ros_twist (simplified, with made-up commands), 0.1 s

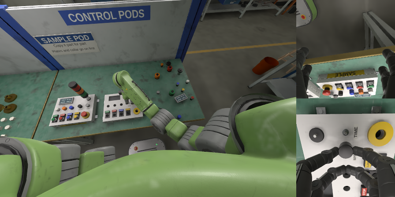R 454 65 98, 0 -1 -100, -100 2 0, 19, tips 18 -17 146, 18 18 146, -18 5 141, -18 -5 141. L 151 576 124, 31 -9 -95, 28 96 0, 126, tips 18 74 147, 18 -74 147, -18 -74 147, -18 74 147. Base. Head -10 62. Camera 95 -9 767, 46 -8 -88, -18 -98 0

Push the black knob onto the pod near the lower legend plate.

right_twist: {linear: {x: 0.002, y: 0.075, z: -0.019}, angular: {x: 0.00, y: 0.00, z: 0.00}}
right_gripper: {position: 0.004}
right_thumb: {thumb_x: 0.000, thumb_y: -0.010, thumb_z: 0.005}
right_index: {index_x: 0.000, index_y: 0.010, index_z: 0.010}
right_middle: {middle_x: 0.000, middle_y: 0.000, middle_z: 0.000}
right_ring: {ring_x: 0.000, ring_y: 0.000, ring_z: 0.000}
left_twist: {linear: {x: 0.000, y: 0.000, z: 0.000}, angular: {x: 0.00, y: 0.00, z: 0.00}}
left_gripper: {position: 0.126}
left_thumb: {thumb_x: 0.000, thumb_y: 0.000, thumb_z: 0.000}
left_index: {index_x: 0.000, index_y: 0.000, index_z: 0.000}
left_middle: {middle_x: 0.000, middle_y: 0.000, middle_z: 0.000}
left_ring: {ring_x: 0.000, ring_y: 0.000, ring_z: 0.000}
cmd_vel: {linear: {x: 0.000, y: 0.000}, angular: {z: 0.00}}
head: {pan: 0.00, tilt: 0.00}
